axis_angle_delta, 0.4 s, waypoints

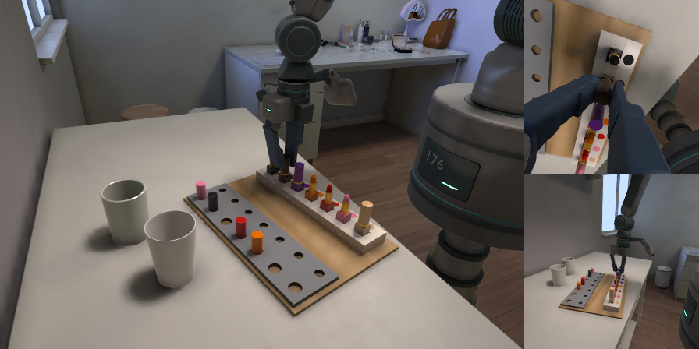R 478 -119 76, 0 0 -100, -96 -29 0, 18. Base. Camera 765 482 419, -31 -81 -50, -94 34 3

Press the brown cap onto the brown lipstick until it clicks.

position: 0.0 0.0 -0.2; rotation: 0.49 -0.81 -0.31 0.4; gripper: 3.3
base: 0.0 0.0 0.0
